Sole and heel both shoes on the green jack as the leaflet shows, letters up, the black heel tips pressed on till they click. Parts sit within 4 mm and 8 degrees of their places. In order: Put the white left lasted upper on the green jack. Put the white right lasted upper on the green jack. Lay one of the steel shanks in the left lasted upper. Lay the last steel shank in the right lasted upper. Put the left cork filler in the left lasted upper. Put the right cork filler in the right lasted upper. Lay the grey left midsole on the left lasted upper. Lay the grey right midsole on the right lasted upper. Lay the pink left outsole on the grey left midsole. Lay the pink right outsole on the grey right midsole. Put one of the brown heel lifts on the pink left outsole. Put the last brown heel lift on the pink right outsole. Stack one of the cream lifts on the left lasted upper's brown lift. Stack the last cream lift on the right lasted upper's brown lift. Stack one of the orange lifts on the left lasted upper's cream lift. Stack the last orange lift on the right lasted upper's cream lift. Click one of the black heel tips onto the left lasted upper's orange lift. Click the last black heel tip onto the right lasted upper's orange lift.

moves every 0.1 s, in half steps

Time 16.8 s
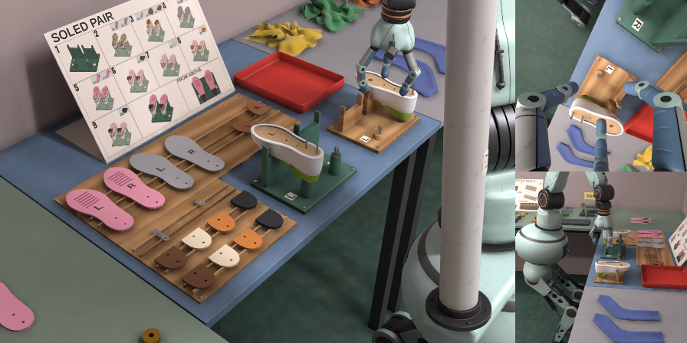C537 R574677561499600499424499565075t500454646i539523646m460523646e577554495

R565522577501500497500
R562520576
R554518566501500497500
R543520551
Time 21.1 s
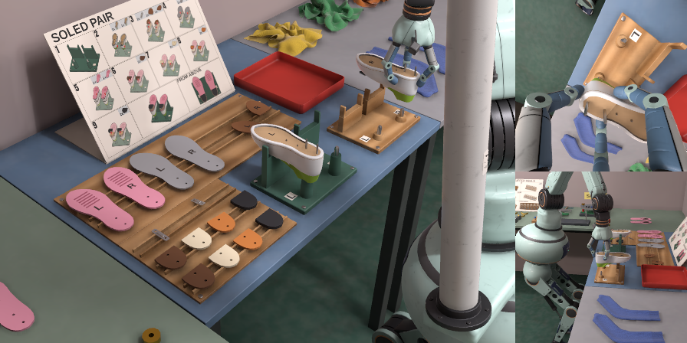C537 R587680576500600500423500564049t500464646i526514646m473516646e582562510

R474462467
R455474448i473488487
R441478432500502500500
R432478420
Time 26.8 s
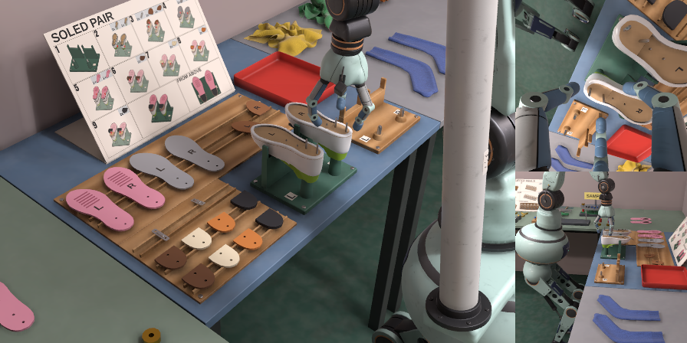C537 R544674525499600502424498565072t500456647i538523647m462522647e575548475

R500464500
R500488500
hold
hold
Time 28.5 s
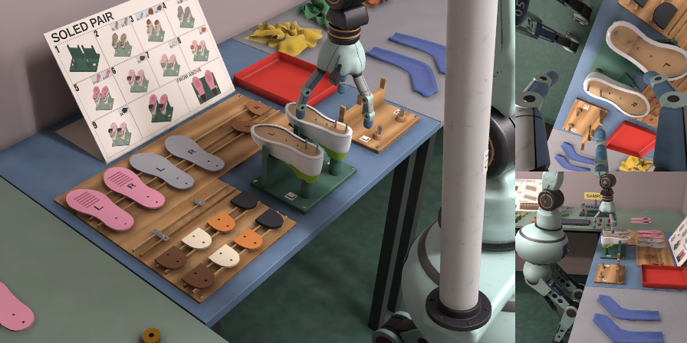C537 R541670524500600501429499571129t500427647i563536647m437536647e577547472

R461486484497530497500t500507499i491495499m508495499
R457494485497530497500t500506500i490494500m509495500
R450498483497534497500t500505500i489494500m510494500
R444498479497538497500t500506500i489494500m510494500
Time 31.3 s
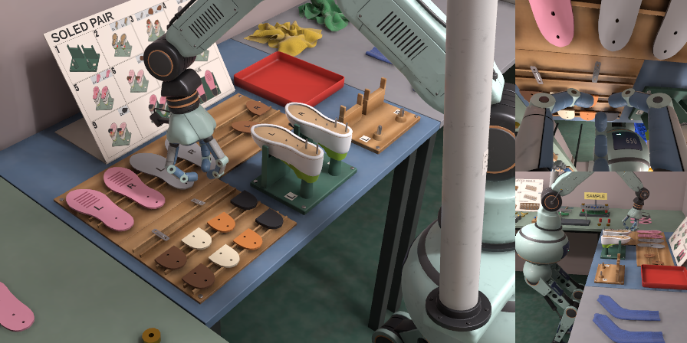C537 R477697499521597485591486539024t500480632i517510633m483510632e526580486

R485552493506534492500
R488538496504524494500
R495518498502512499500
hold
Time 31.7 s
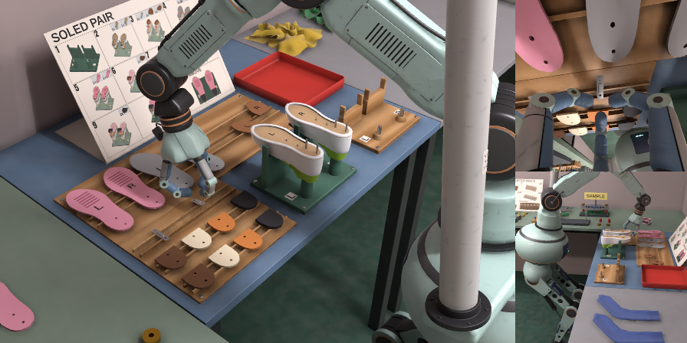C537 R474705498523596484596481521024t500480632i517510633m483510632e521586487

hold
hold
hold
R503514501498500501500
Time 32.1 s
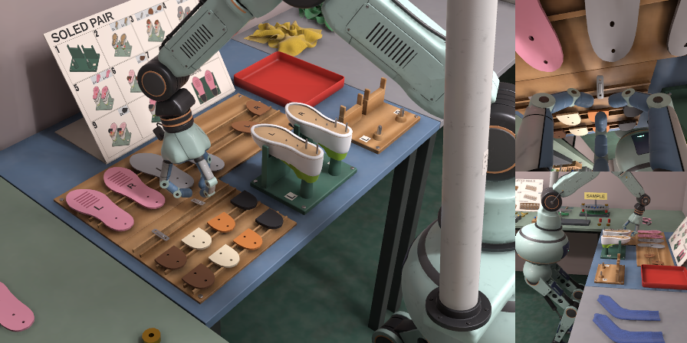C537 R474705498522596484596482521024t500480632i517510633m483510632e521586487

R506528498496500501500
R506532498
R505524496
R503512497
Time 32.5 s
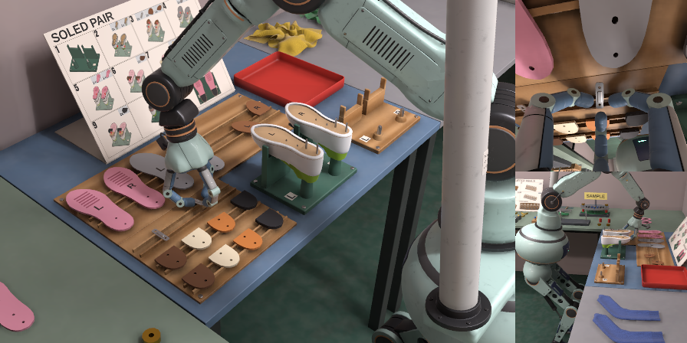C537 R475711497522596482596482521024t500480632i517510633m483510632e520589488

hold
hold
Rt500505500i496497500m504498500
hold
Rt500505500i495497500m504498500
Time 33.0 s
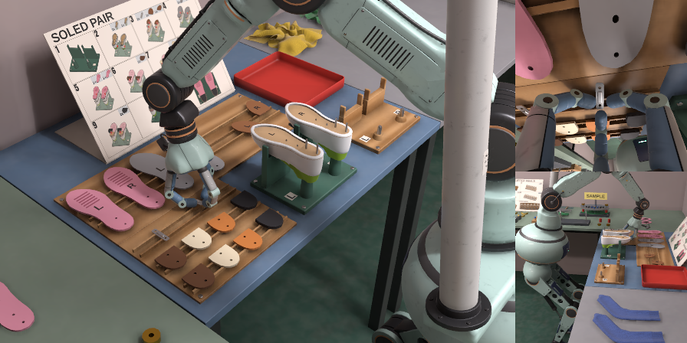C537 R476711497522596483596482521016t500484632i514508633m486508633e520589488

Rt500504500i495497500m504498500
Rt500504500i495497500m504498500
Rt500501500i498499500m504497500
Rt500499500i500500499m504497500
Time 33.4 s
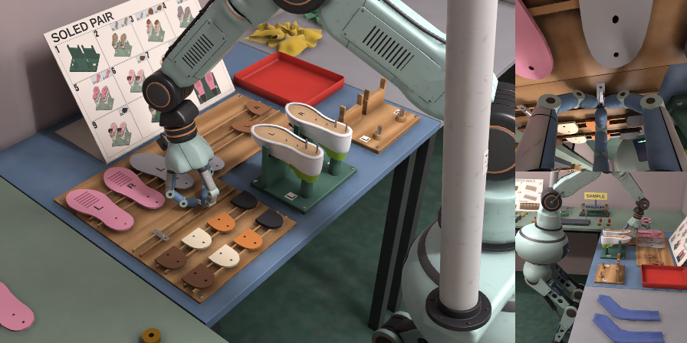C537 R475711497522596483596482521011t500486633i512507634m489506633e520589488

Rt500502498i496498497m502499498
R500502500t500503498i495497496m503499497
hold
hold
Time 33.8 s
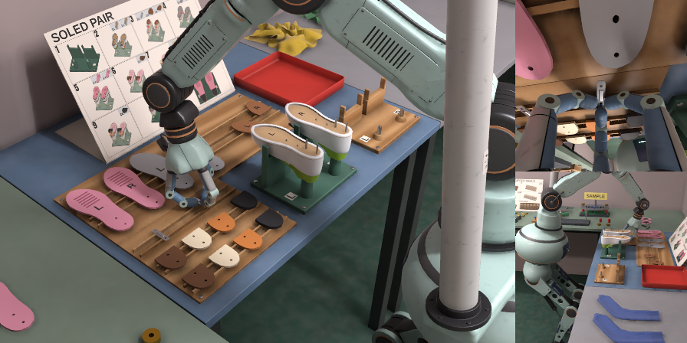C537 R475711497522596483596482521010t500486633i511507633m490505632e520589488

R503478501
R507454502499496503500i495496497
R512448504496476508500t500504498i496496497
R515454507493454511500
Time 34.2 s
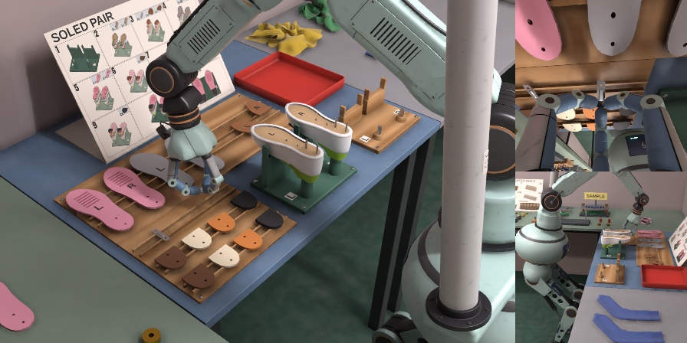C537 R477704498520596483595485529009t500486633i511507633m491505632e524583487

R517458507492440513500
R517462507493436515500
R518462509493432517500
R520464508493434515500
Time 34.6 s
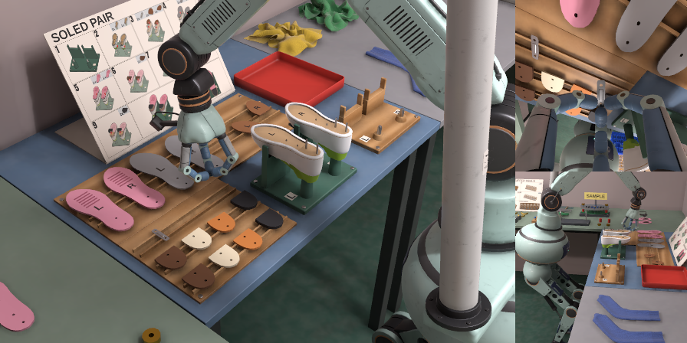C537 R481694500515598487567500574009t500486633i511508633m491505632e530575485

R520464510494432513500
R522466509496432512500
R524468509496432514500i496495497m501499500
R524470509496434512500
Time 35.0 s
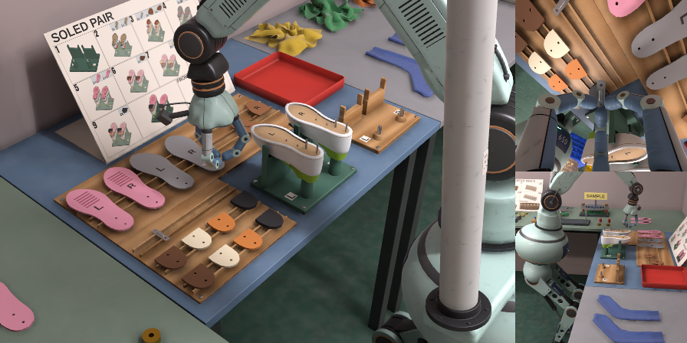C537 R485688502512599490529507595009t500486633i511508633m491505632e538568484

R525472511497436510500
R525476512499440509500
R527482512499440509500
R530484513499438509500
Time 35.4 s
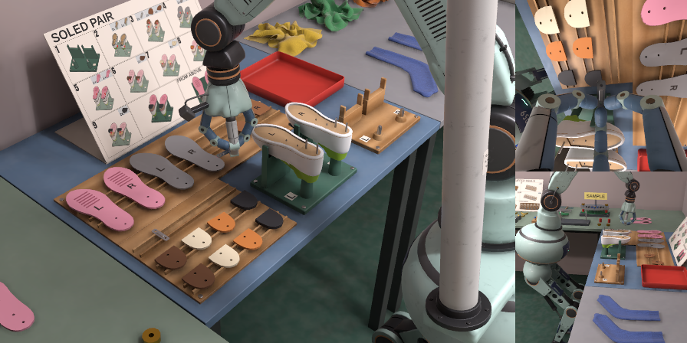C537 R491682504508599493476509597009t500486633i511507633m491505632e545562482

R534484514499436509500
R535486515501434510500
R537486515501432510500
R537486515503432508500
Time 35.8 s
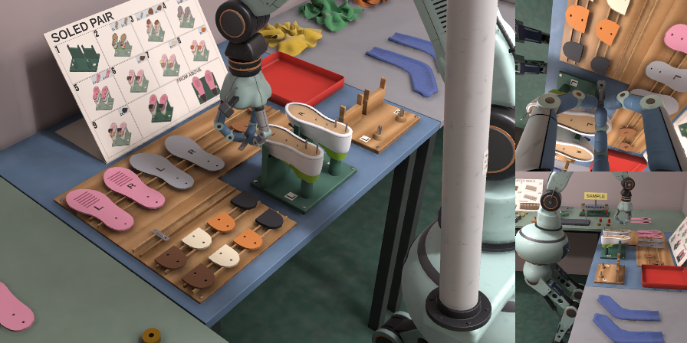C537 R498679507503600496437505578009t500486633i511507633m491505632e553557481

R537488515504430507500
R537488515504432507500
R537488515504432505500
R537490517506430504500
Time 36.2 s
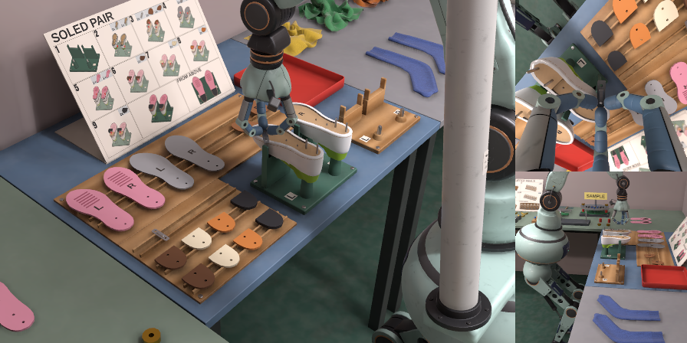C537 R506677511499600499407499536009t500486633i511507633m491505632e560553479

R535490515508432504500
R532490514508438504500
R527494510505452502500
R518498509503466501500
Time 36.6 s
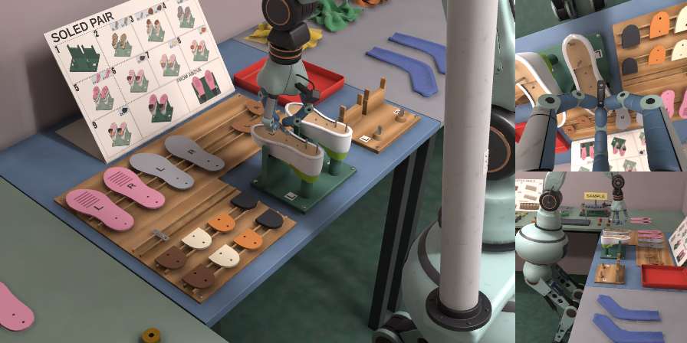C537 R513675514495600502401495489009t500486633i511507633m491505632e566551477

R515502507504470501500
R515504507504472501500
R512504504503476501500
R508508504503482501500
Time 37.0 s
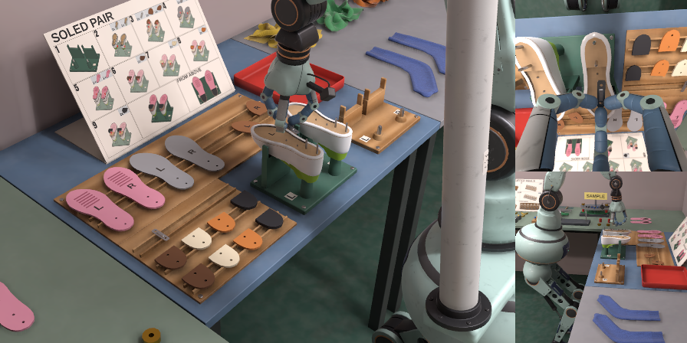C537 R516675515493600504405494469009t500486633i511507633m491505632e568550476

R505524502503488501500
R504538501
R502528499500498500500
hold
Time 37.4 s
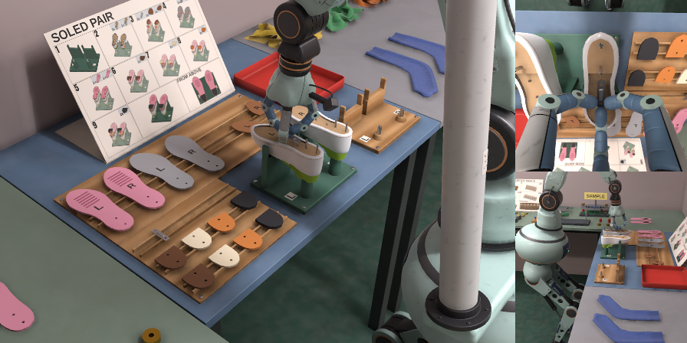C537 R517681516493600504406494465009t500486633i511507633m491505632e565551479

R500500500
hold
hold
R500504500497496499500
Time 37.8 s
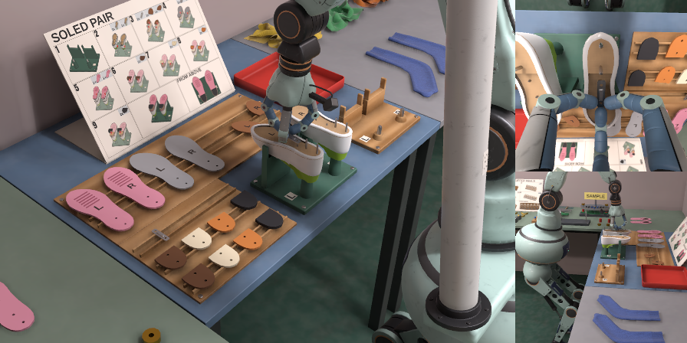C537 R517681516493600504406494465009t500486633i511507633m491505632e565551479

R500508500495494498500
R501508502
R501508502
R500508500
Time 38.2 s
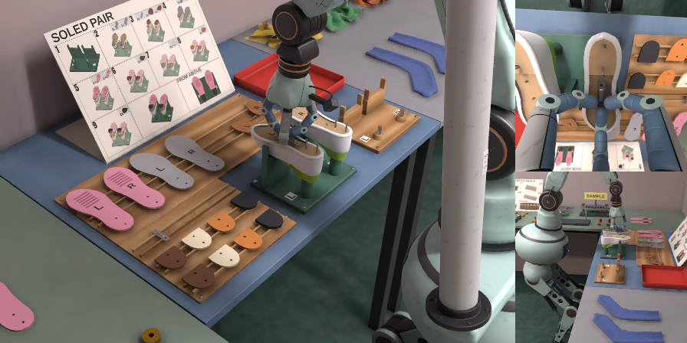C537 R517683516494600502407495463009t500486633i511507633m491505632e563552480

R500508500
R500506500
hold
Rt500503498i498495498m501500499
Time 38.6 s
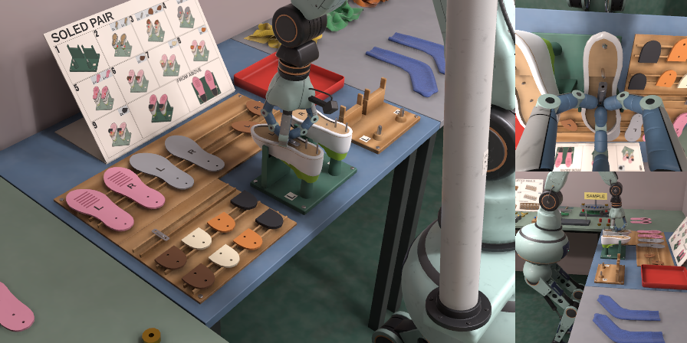C537 R517684516494600502407495463008t500486633i510508633m491505632e562553481

hold
Rt500502498i499496498
Rt500501499i499499499
Rt500498501i502502501m497501501
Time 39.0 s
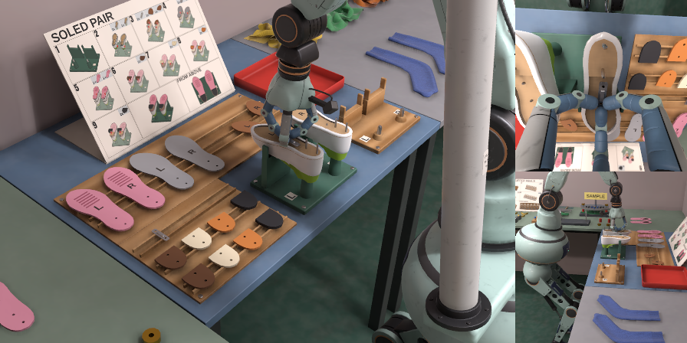C537 R517684516494600502407495463007t500486632i510506633m492505631e562553481

Rt500496501i504504501m495502501
hold
Rt500498500i503502500m496502500
hold
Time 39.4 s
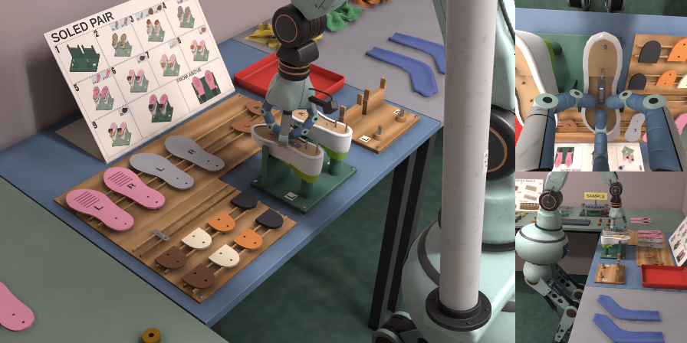C537 R517684516494600502407495463015t500483633i513509633m487507632e562553481

hold
Ri501500500
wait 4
R500498500
R500494500
R500484500
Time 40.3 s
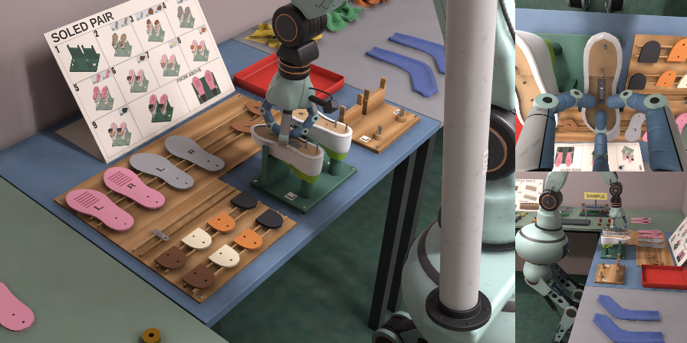C537 R517683516494600502407495463017t500483633i514509633m486507632e563553480

R500474500i500499500m500501501
R500470500
R500472500t500501500
R500482500
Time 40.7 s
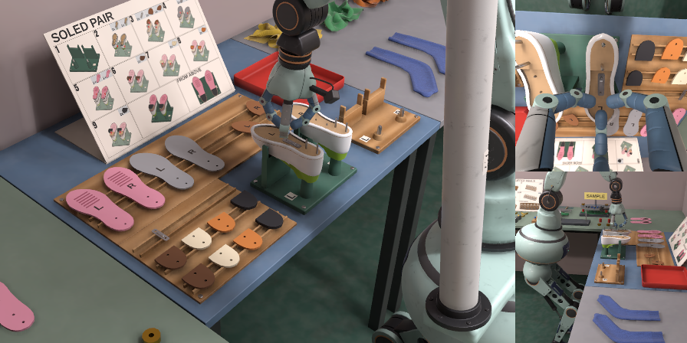C537 R517677516493600502407495463017t500483633i514509633m486508633e566551478

hold
hold
R478498486499500498500t500496500i504502500m496502500
R454496471
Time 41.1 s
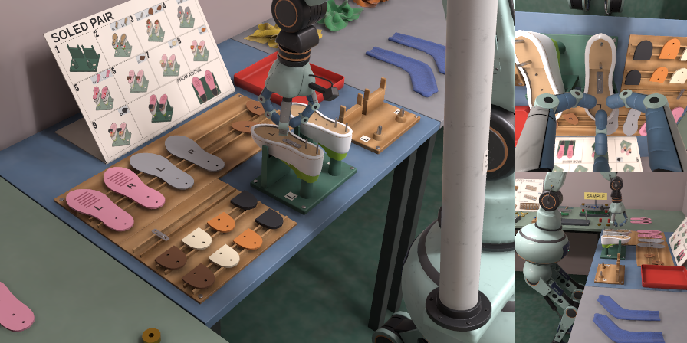C537 R515677515494600502407495463018t500483633i515509633m485509633e566551477

R438500462
R430510456499502498500
R424522452
R419534450497502499500
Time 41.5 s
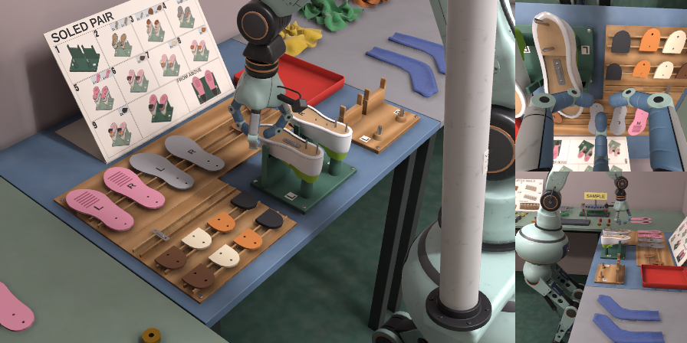C537 R500679505496600502407497464025t500480633i518510633m482510633e558554478

R419542450
R419546448499502498500
R421546449
R421548449
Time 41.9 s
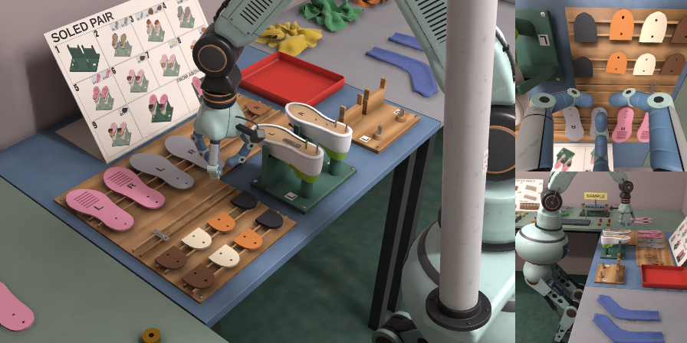C537 R483688494498600501406499465025t500480633i518511633m482510633e542562478

R419548450498500501500
R422548451497502499500
R422548451
R425546454500502500500
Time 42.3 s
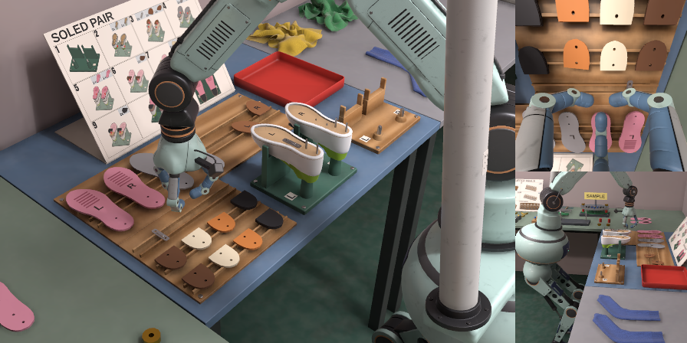C537 R466699483500600500406500466025t500480633i518511633m482510633e527574475

R435540459
R449532469498500501500
R473516484498500501500
R492504494
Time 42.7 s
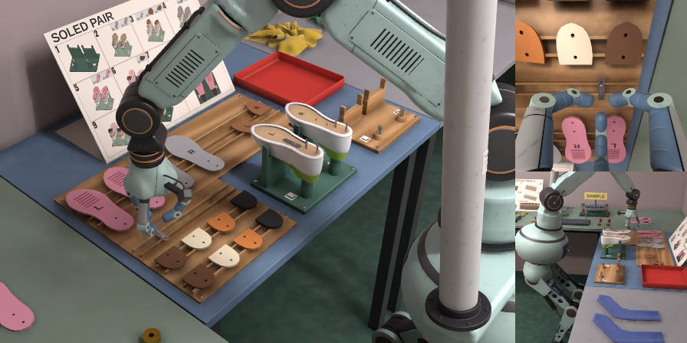C537 R455705477501600500406501466025t500480633i518511633m482510633e518583472

R500500500
hold
hold
hold
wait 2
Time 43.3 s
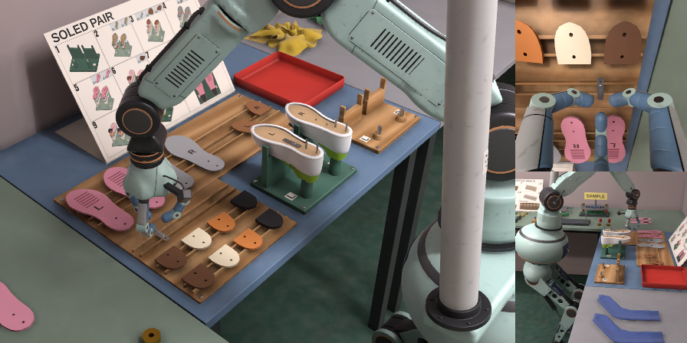C537 R455705476500600500406500467025t500480633i518511633m482510633e518583472

hold
R501514502
R499530503
R498532501
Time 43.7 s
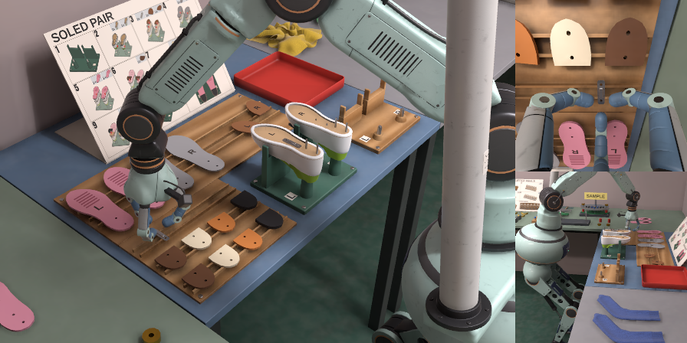C537 R455708477500600500406500467025t500480633i518511633m482510633e517585472

R498526501
R500514500
hold
Rt500506500i496497500m505497500
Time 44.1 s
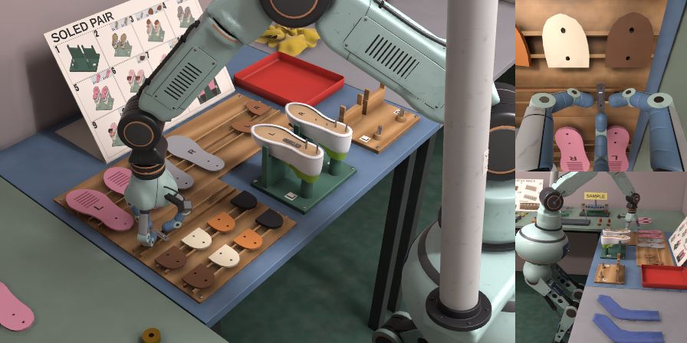C537 R455712477500600500406500467025t500480632i518510632m482510633e516587472

hold
hold
Rt500504500i496498500m505497499
Ri496498500m505497499
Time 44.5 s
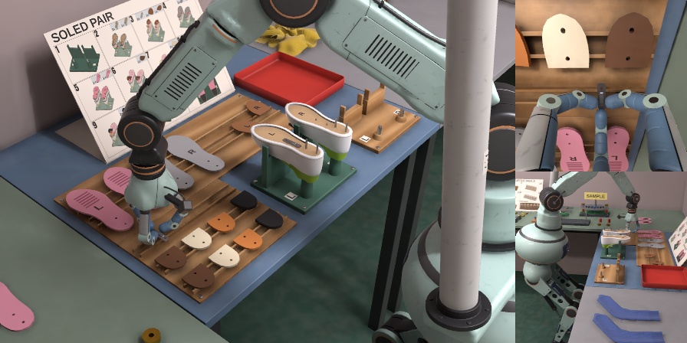C537 R455712477500600500406500467012t500487632i513508632m488507633e516587472

Rt500503501
Rt500500499i498499499m501499499
Rt500501498i496498497m503499497
hold
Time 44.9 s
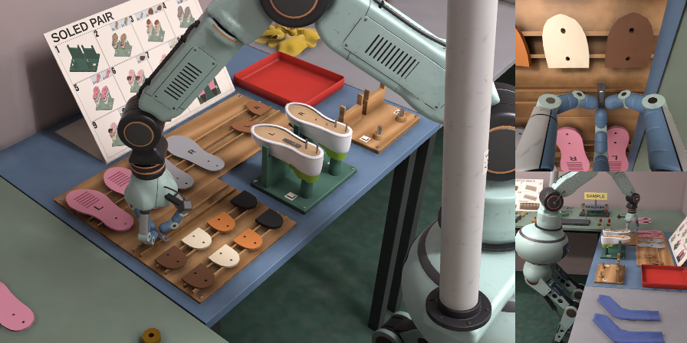C537 R455712477500600500406500467011t500486632i512508632m489506632e516587472

Rt500504498i496497497m503498498
hold
hold
R501484502
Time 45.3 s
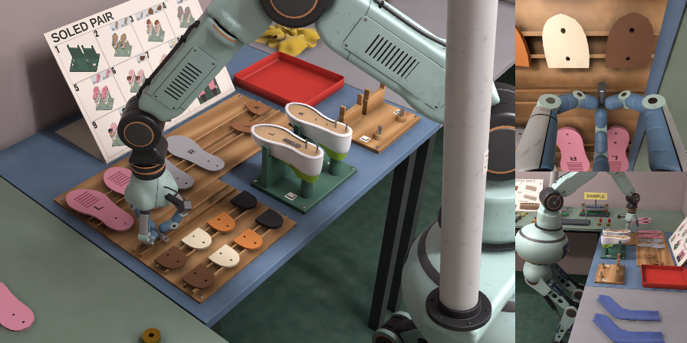C537 R455711477500600500406500467010t500487632i512508632m490506632e516587472

R506466506
R527456518t500503498i497495498m502499499
R548454534i498496498m501499500
R563454548503500501500
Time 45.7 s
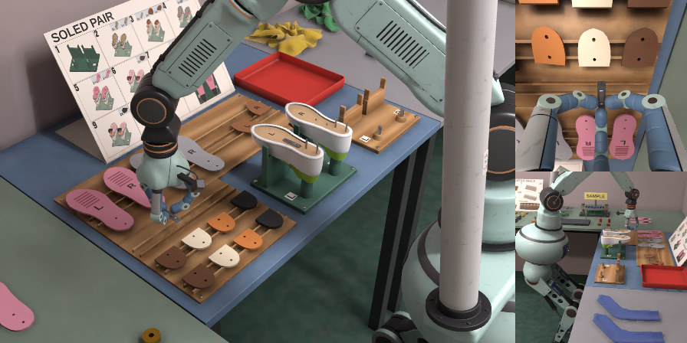C537 R462702482499600500406500467010t500487633i512508633m490506632e522579474

R572454556
R578454556i497496498
R578454556500500500500i497495497
R577452558503500501500m502499499
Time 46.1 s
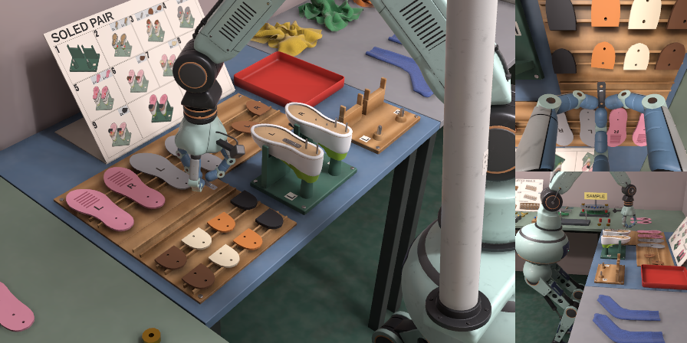C537 R479692494498600501406498467010t500487633i513508633m490506632e536567478

R576454556
R578454556502500499500m501499499
R579456557502500499500
R577464558502500499500
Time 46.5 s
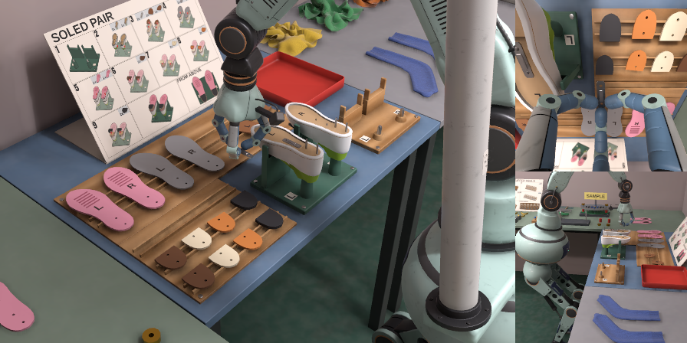C537 R493683505497600502406498466010t500486633i513507633m490506632e551558480

R577472558502500499500
R580480559503500501500
R582484561
R585486562
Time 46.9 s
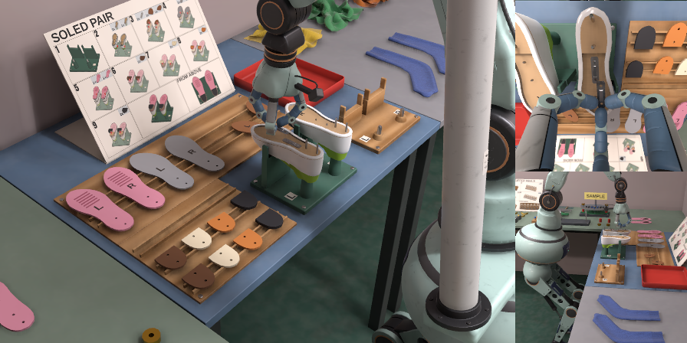C537 R511678518495600503406496466010t500486633i513507633m490505632e562553480

R585488562502500499500
R574490555m501500500
R562494546502500499500
R552500539
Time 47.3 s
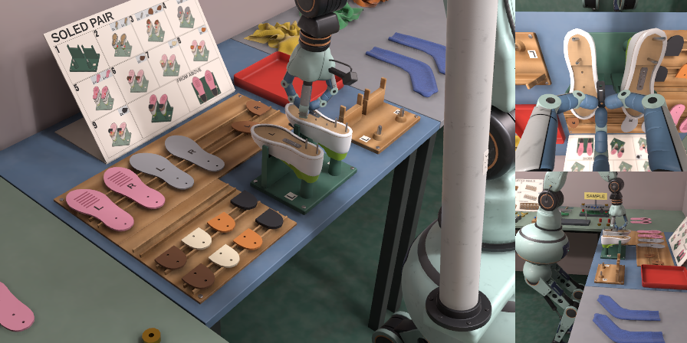C537 R528676531494600504406496466010t500486633i513507633m490506632e569551480

R543508532502500499500
R526522521
R514532510
R505524502
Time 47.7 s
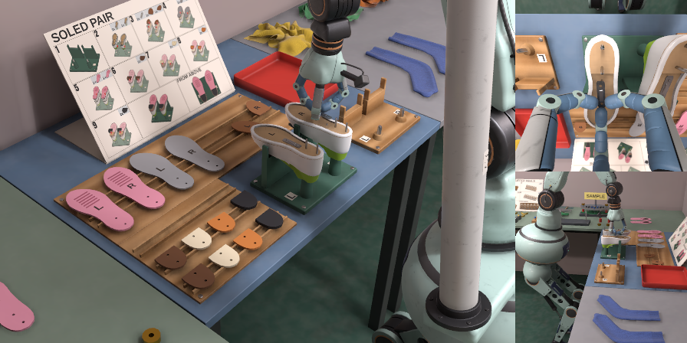C537 R534681535494600504406496466010t500486633i513507633m490506632e568552484

hold
R500500500
hold
hold
R496504501503506501500
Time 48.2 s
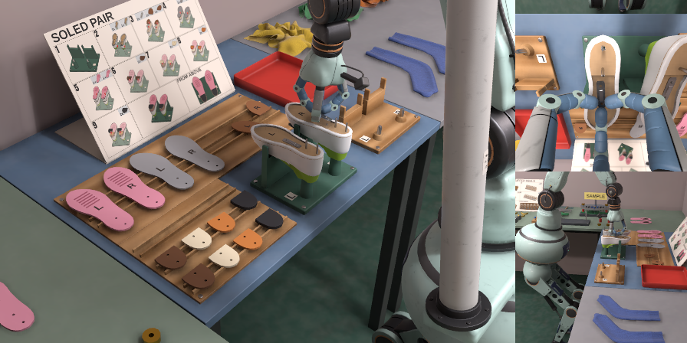C537 R534681535494600505406496466010t500486633i513507633m490506632e568552484

R496508499504512501500
R497510499
R500508500
R501508502
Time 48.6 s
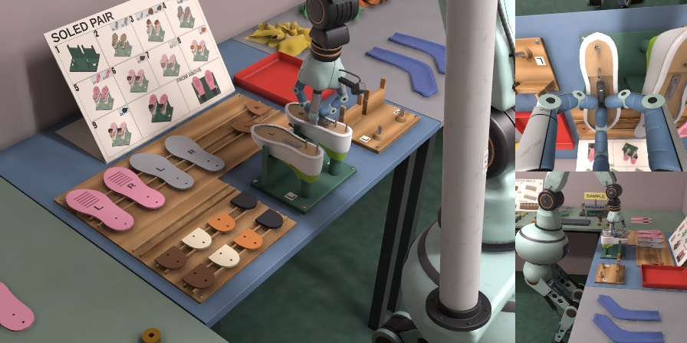C537 R533683535495600507404497471010t500486633i513507633m490506632e567553485

R500508500
R500506500
hold
Ri496498498m503498498
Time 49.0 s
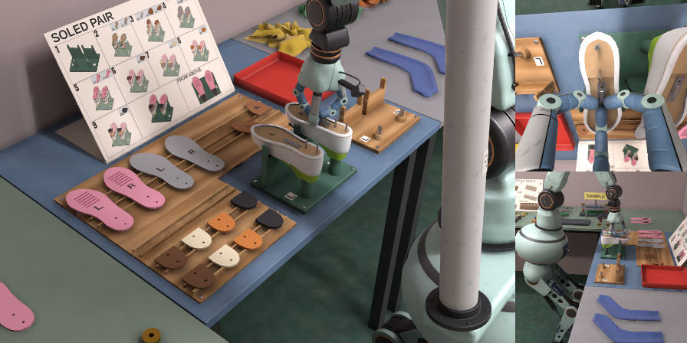C537 R533684535495600507404497471009t500487632i512506632m491506632e566553486

hold
Rt500502499i497499499m502499498
Rt500501500i499499500m501500500
Rt500499500i501500500m499501500
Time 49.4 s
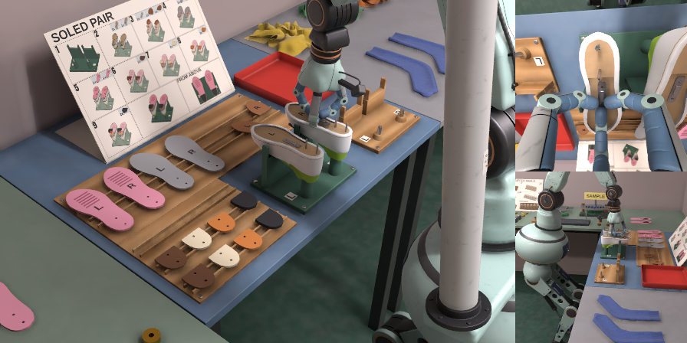C537 R533684535495600507404497471009t500487632i512507632m491506632e566553486

Rt500496500i503501500m497502500
hold
Ri501501500
hold
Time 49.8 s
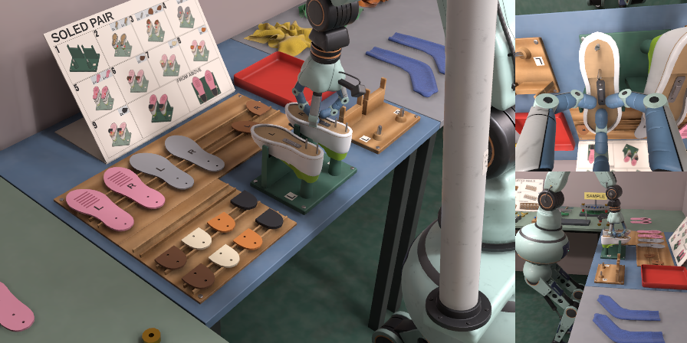C537 R533684535495600507404497471015t500484632i514508632m488507632e566553486

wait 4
R500498500
R500494500t500499501
R500484500m498501500
R500474500
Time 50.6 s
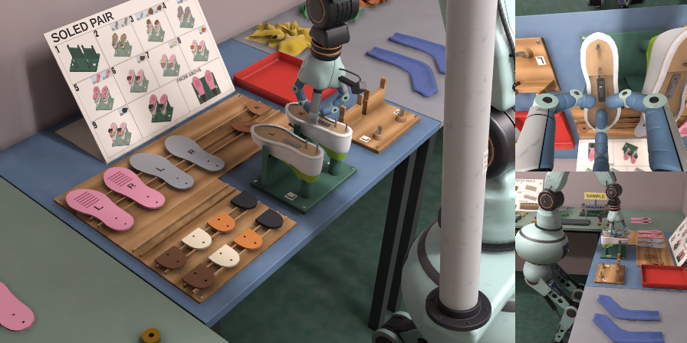C537 R533682535494600507404497471016t500483633i514508632m487508632e567553485

R500468500
R500470500t500501500
R500482500i500501500
hold
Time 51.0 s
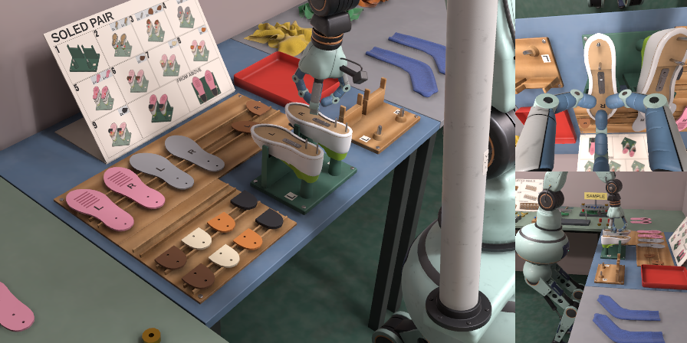C537 R533677535494600507404497471016t500484633i514508632m486508632e570551481

hold
R500482500
R500464500
R500472500
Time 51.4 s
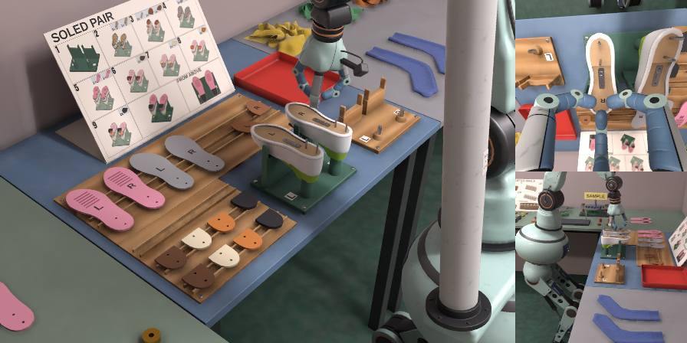C537 R533673535494600507404497471016t500484633i514508632m486509632e571550479

hold
R500500500
hold
hold
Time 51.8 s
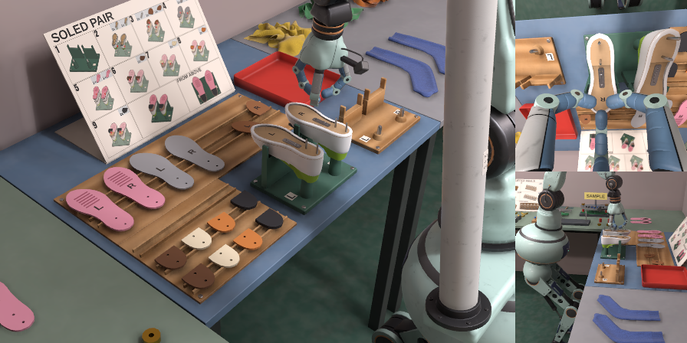C537 R533672535494600507404497471016t500484633i514508632m486509632e572549478

hold
Rt500497502i503501502m497501502
Rt500483511i514508511m485508511
Rt500460517i535520517m465520517
Rt500448512i545526513m455526513
